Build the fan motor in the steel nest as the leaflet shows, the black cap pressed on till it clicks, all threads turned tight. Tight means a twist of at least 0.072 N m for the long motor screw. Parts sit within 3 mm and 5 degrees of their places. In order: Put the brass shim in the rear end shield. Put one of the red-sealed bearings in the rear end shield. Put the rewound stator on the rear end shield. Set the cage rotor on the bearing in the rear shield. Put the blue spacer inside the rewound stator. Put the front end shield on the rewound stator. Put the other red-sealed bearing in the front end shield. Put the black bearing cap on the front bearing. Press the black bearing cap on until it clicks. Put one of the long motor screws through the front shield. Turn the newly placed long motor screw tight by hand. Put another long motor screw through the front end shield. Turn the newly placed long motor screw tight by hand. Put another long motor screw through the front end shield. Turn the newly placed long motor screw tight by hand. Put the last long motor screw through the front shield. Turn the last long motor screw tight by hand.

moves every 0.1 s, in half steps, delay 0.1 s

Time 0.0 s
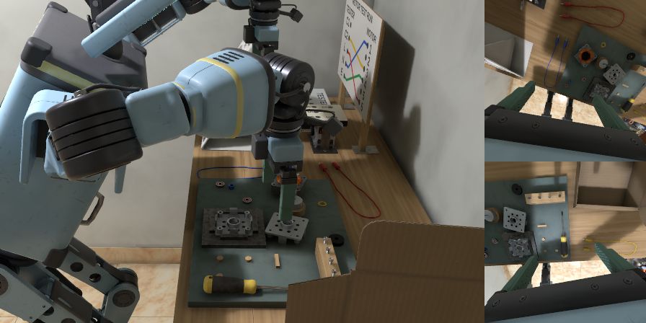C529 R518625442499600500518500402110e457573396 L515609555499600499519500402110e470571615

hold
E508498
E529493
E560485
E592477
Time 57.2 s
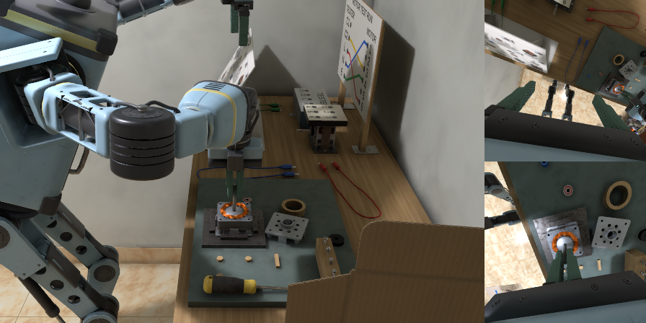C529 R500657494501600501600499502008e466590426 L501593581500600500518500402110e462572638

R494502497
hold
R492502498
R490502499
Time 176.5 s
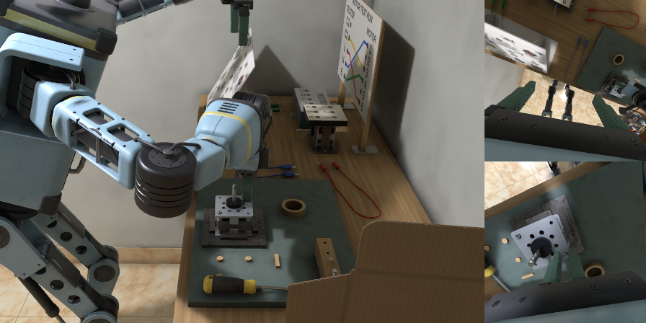C529 R508664502500600500491500600016e472611434 L501593581500600500518500402110e462572638

R500500500500390500500e502490499
R500500500500398500500
R500500500500436500500
R500500500500478500500
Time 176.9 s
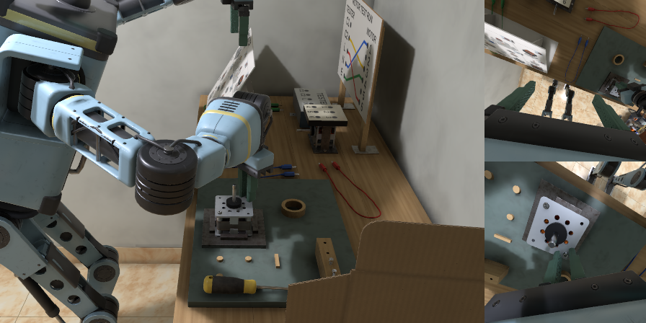C529 R508664502500600500423500563016e473610434 L501593581500600500518500402110e462572638

hold
R500500500500500500484
hold
hold
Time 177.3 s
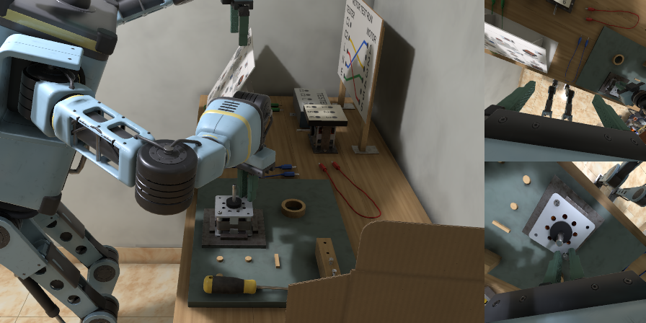C529 R508664502500600500422500562008e473610434 L501593581500600500518500402110e462572638

hold
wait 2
R500500500500546500500
R500500500500594500500
R500500500501610502500e500502500
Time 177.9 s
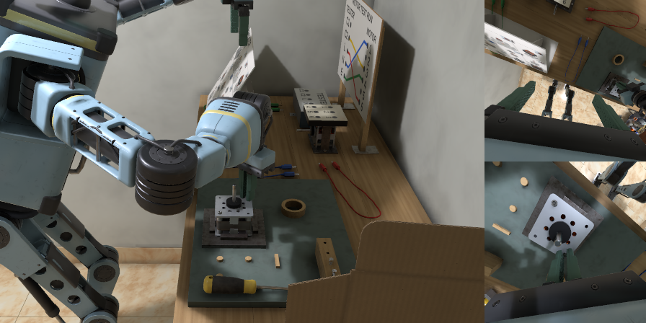C529 R508664502500600500439500579008e472610434 L501593581500600500518500402110e462572638

R500500500501608502500
R500500500500610500500
R500500500500612500500
R502500499501612502500e498504501
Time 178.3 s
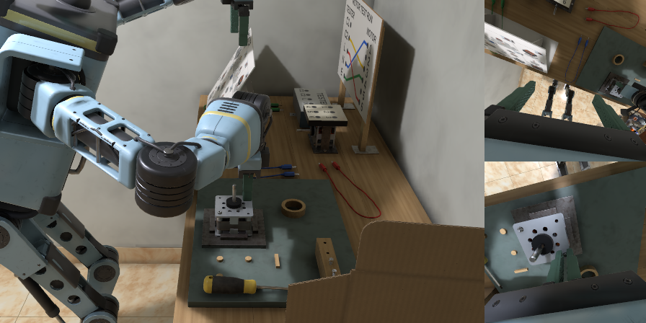C529 R508664503500600500518500598008e472612434 L501593581500600500518500402110e462572638

R502500499501610502500
R501500497500608500500
R501500497500610500500e500502500
R501500497501610502500
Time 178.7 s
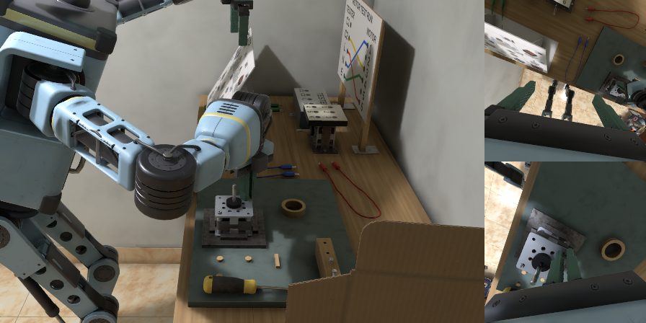C529 R508664503500600500590500543008e472612434 L501593581500600500518500402110e462572638

R499500498501610502500
R499500498501612502500
R499500498501610502500
R499500498499612503500e500500500
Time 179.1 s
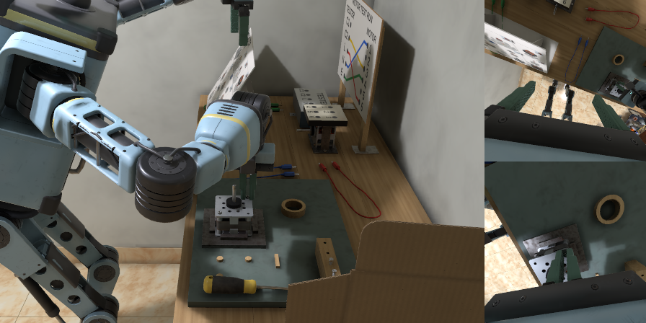C529 R508664503500600501592500462008e472614434 L501593581500600500518500402110e462572638

R498500497499610503500
R498500497500610500500
R498500497501610502500
R497500499501612502500
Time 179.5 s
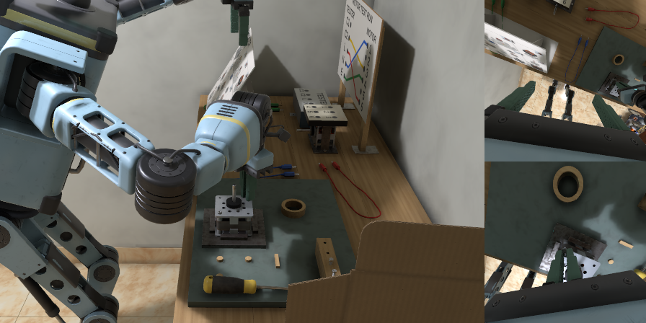C529 R508664503500600500534500406008e472616435 L501593581500600500518500402110e462572638

R497500499501610502500e500504500
R497500499501612502500
R497500499501610502500
R497500499501610502500
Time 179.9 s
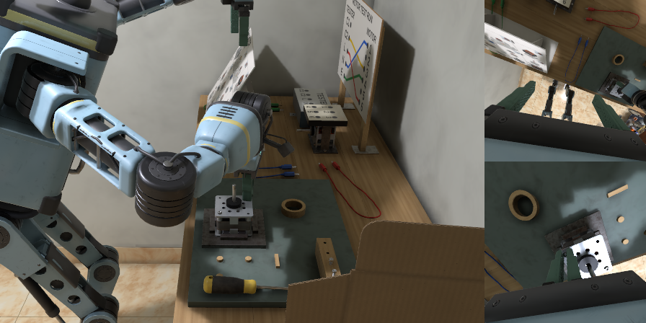C529 R508664502500600499462500408008e472617435 L501593581500600500518500402110e462572638

R497500499501610502500e497504499
R497500499501610502500
R497500499503610501500
R498500501503612501500
